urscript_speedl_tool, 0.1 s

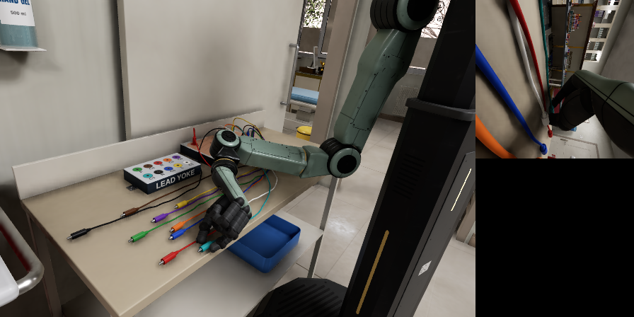R -21 410 491, -49 57 -66, 76 -10 -65, 7, tips 17 37 149, 21 72 150, 8 53 90, -13 48 79. Base. Camera 424, 4 40 92, 100 -9 0

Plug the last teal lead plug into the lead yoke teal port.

speedl(in_tool([0.000, 0.000, 0.000, 0.00, 0.00, 0.00]), a=5)
rq_move(255)
set_thumb([0.000, 0.000, 0.000])
set_index([0.003, -0.019, 0.001])
set_middle([0.000, 0.000, 0.000])
set_ring([0.000, 0.000, 0.000])
set_base([0.000, 0.000, 0.00])
